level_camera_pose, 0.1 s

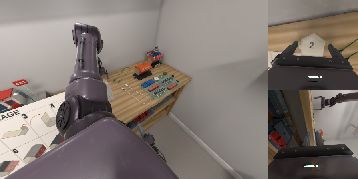R 34 587 224, -40 1 91, 0 -100 1, 19. L -315 557 661, -5 99 12, 93 0 37, 110. Base. Head 53 47. Camera 590, 0 73 69, 100 0 0
R509647306460501591500400501019 L421639415495599512593500537110 B500500500 E500500

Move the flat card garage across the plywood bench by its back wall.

R509647306460501591500400500019 L421644416495599513593500537110 E499500
